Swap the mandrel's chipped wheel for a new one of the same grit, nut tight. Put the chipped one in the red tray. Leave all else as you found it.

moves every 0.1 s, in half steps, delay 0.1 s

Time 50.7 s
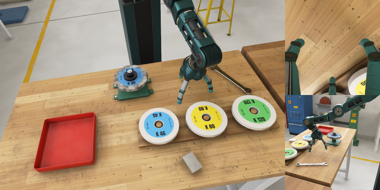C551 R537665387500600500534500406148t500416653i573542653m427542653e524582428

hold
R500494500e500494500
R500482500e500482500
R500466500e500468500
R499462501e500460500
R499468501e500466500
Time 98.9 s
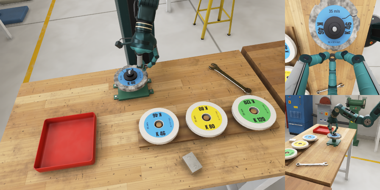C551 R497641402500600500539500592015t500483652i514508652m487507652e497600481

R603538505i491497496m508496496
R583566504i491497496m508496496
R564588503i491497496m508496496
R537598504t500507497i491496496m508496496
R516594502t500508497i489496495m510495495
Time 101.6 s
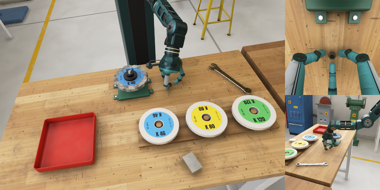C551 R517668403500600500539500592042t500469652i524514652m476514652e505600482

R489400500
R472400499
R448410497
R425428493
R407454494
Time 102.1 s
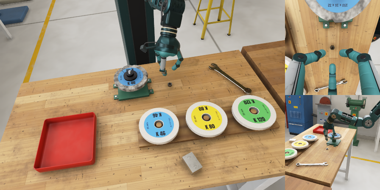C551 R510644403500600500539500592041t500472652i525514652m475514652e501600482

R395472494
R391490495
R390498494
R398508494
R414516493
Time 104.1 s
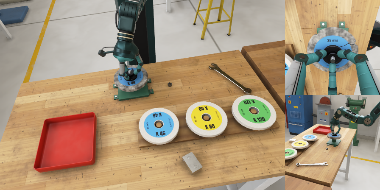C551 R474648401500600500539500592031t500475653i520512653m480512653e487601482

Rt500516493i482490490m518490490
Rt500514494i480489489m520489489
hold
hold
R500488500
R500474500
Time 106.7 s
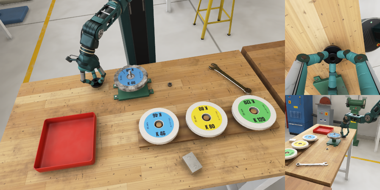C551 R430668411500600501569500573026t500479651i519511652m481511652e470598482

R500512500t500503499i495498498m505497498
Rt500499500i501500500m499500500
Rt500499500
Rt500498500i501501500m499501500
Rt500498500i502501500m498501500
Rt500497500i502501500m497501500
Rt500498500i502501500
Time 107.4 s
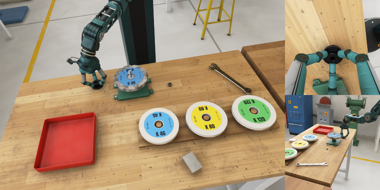C551 R430670411500600500569500573034t500475652i522513652m478513652e470598481

Rm498501500
Rm498501500
hold
Rm499500500
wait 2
R500488500m501500500
R501472499t500498500i503502500m498501500
R501448499500502500500t500491500i508505500m493504500
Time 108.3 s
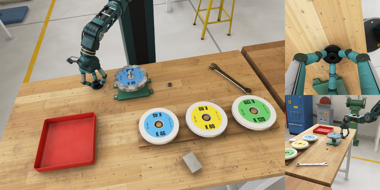C551 R430667411500600500569500573037t500474652i523513652m476514652e471598482

R503428500t500485501i513507501m488507501
R509412497500504500500t500482501i515509501m485509501
R521406496500504500500t500482500i516509500m484509500
R546416490501506499500t500482500i516509500m484509500
R570434484501506499500t500482500i516509500m484509500
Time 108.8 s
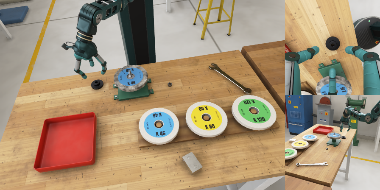C551 R434646410500600500571500570086t500448652i544526653m456526653e473599482

R588460477500506500500t500482500i516509500m484509500
R598482476500506500500t500483500i516509500m484509500
R604496476501506499500t500485500i516509499m484509499
R603498475501504499500t500486500i514508499m486508499
R597500478500504500500
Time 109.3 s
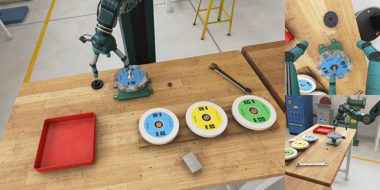C551 R459640404500600500575500567143t500420653i570540653m431540652e483599479

R587500482500504500500t500495500
R564500487
R540500490
R517500495
hold
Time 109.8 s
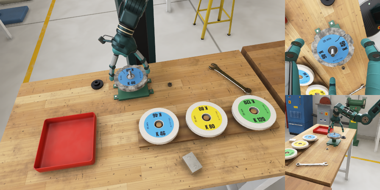C551 R474641401499600500576500565148t500415653i574542652m427542652e490598476

R500500500
hold
hold
Rt500496498i503502499m497502499
Rt500488493i510506494m490506494
Rt500481487i517510489m483510489
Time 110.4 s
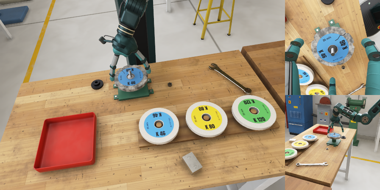C551 R474641400500600500576500565148t500410650i577545651m423544650e490597476

Rt500482486i517510487m483510487
Rt500488489i512507490m488507490
Rt500495495
hold
hold
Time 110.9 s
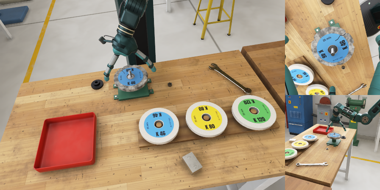C551 R474641401500600500576500565148t500392635i595555637m406554638e490597476

R500510500500502500500t500505504i497498501m503498501
R500520500t500511508i492495505m508495505
R501532501t500512510i489494508m511494508
R501542501t500510508i489494508m510494508
R500548500t500501500i496498503m504498503
R500546500t500510503i484491507m516491507
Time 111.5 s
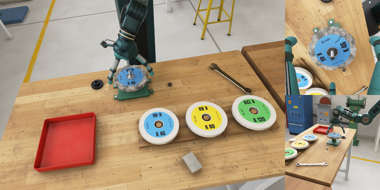C551 R474647401500600500576500565148t500404646i584549645m417548645e490598477

R500536500t500502502i498499502m502499502
R499528501t500500501
R500514500t500496498i500500501m499500500
Rt500499500i501501499m498501499
Rt500501501
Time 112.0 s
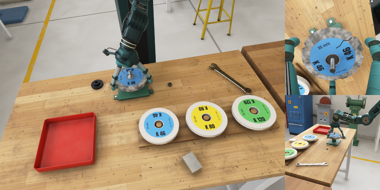C551 R474655401500600500576500565148t500407647i578545649m422545649e490599478

Rt500505503i499499501m501499501
Rt500507504i497498502m504498503
hold
Rt500503502i497498502m504497503
Rt500502501i497498502m505497502
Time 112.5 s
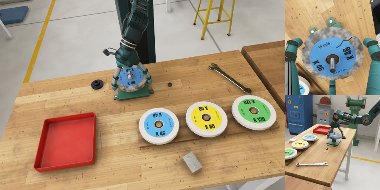C551 R474655401500600500576500565148t500413651i577544650m424544651e490599478

Rt500502501m506497501
Rt500503501i497498502
Rt500504501m504498500
Rt500504500i494497501m499500500
Rt500504500
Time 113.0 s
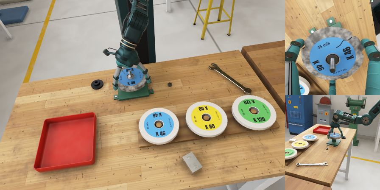C551 R474655401500600500576500565147t500418652i571541652m429541652e490599478

Rt500505502i493496503m509495503
Rt500517504i478487506m525485504
Rt500529505i462478506m539477503
Rt500532504i458476504m542476501
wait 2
R500488500i459476503
R500476500i459475503
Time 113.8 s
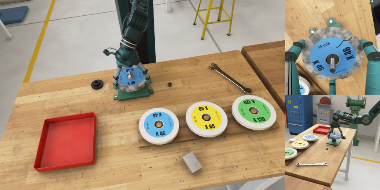C551 R474655401499600500576500565142t500421654i569540653m432539653e490599478

R499458499
R500446500
R499438501i459475503
R500440500i460475503
R500450500i460475503
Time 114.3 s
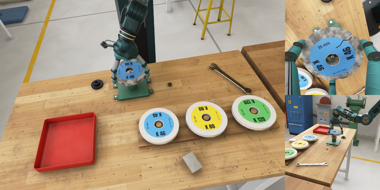C551 R474643401500600500576500565142t500421654i569540653m432539653e490598477

R500464500i460475503m541475501
R500478500i460475503
Ri460475503m541475501
Ri460475503m541475501
Ri460474503m541475501
R501496501i460474503m541475501 B500500499
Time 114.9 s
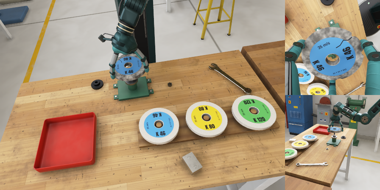C551 R474639400500600500576500565142t500421654i569540653m432539653e490597476

Ri460474503m541475501 B500500490
Ri460474503m541475501 B500500474
R497496503i460474503m541475501 B500500455
R494496503i460474503m541475501 B500500441
Ri461474503m541475501 B500500433
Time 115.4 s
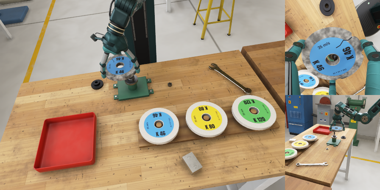C551 R462639402499600500582500558142t500421654i569540653m432539653e485597476

Ri461474503m541475501 B500500433
Ri461474503m541475501 B500500440
Ri461473503m541475501 B500500453
Ri461473503m541475501 B500500471
Ri461473503m541475501 B501500489
